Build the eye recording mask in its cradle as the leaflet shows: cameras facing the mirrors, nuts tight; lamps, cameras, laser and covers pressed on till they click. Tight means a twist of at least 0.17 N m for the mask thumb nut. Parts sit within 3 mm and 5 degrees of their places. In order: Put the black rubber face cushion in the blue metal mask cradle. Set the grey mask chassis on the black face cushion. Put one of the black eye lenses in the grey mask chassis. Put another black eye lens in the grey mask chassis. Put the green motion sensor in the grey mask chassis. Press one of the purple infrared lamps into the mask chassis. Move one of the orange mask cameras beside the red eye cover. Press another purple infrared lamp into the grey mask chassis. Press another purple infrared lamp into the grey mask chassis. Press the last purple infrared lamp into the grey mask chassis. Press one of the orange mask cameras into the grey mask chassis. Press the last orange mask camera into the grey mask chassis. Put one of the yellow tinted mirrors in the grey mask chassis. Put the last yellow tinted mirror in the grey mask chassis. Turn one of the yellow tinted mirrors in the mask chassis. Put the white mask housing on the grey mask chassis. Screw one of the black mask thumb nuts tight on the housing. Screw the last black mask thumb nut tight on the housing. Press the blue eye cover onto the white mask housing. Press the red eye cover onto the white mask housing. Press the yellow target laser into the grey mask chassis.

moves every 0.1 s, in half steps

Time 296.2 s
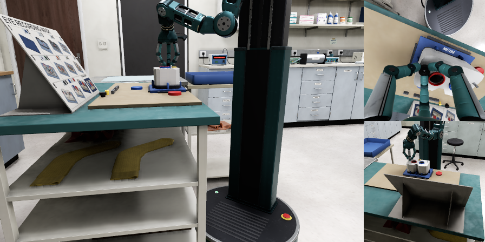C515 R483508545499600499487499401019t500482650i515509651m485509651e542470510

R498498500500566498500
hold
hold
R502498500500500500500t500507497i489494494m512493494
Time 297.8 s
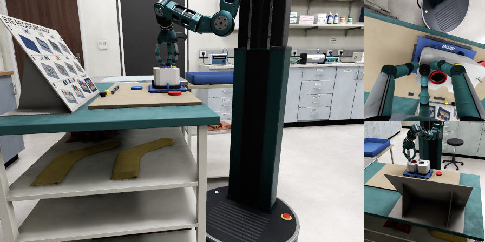C515 R483508545500600499495499400030t500477652i520512652m480512653e542470510

R502498500500408502500m499501500
R500500500500406502500
R500500500500406502500
R500500500500408502500i499500500m501499500
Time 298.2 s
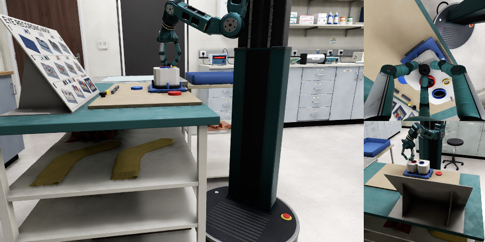C515 R483508545501600499559499419032t500476652i521512652m479512652e551472509

R500498502502434502500t500504500i496498500m504498500
hold
R502500500500494500500i496498500m504497500
Rt500501500i499499499m502499499
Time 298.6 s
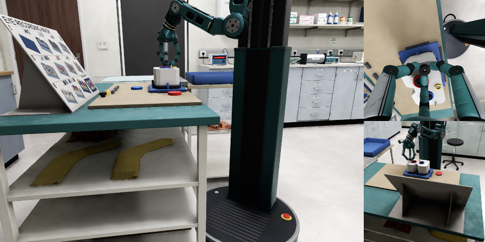C515 R483507545500600500580500440025t500480652i518510652m482510653e553472508

Rt500506498i491495496m510494496
Rt500514494i482490490m519489489
Rt500514493i481489489
Ri483490490
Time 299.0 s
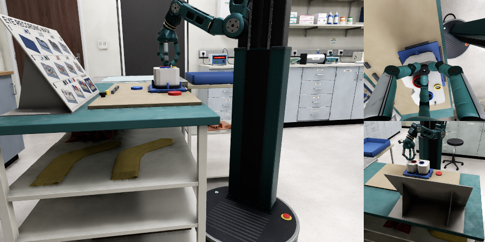C515 R483507545500600500580500440019t500482651i515509651m484509652e553472508

R500500500500522500500t500511494i484491491
R500500500500550500500t500510495m516491491
R500500500500566500500
R500500500500572500500t500511495m516491490
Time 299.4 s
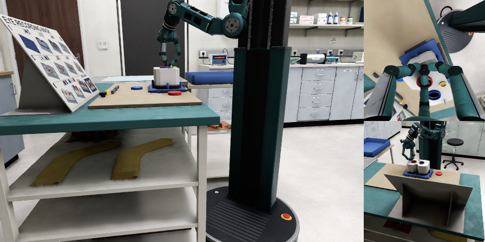C515 R483508545500600500559500420019t500482651i515509651m485509652e552472508

R500502500500572500500
R500502500500572500500
R500500500500552500500t500512494i483490490m517490490
R498500500500524498500t500514493i481489488m520489488
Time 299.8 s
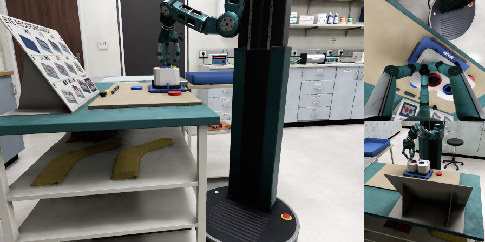C515 R483508545499600500516500401019t500482651i515509651m485509651e546471509

Rt500516492i479488486m522487486
Rt500517491i476486484m524486484
Rt500516492i478488486m522487486
Rt500507497i490494495m510494495
Rt500499500i500500501m499500500
Rt500499500i501501500
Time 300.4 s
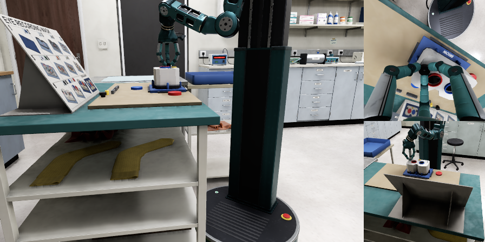C515 R483508545500600500514500401020t500482651i516509651m484509651e545471509

Rt500498500i501501500m499501500
R500502500t500498500i501501499m499501500
Rt500498500m498501500
Ri501501500
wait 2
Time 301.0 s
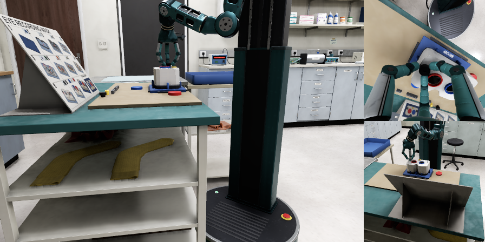C515 R483508545500600500514499401026t500479651i518511651m481511652e545471509

R500500500500456500500m499501500
R502498500500412500500t500498500i502501500m498501500
R502498500500394502500t500498501i502501501
R500496500500400502500t500500501i499500501m501499501
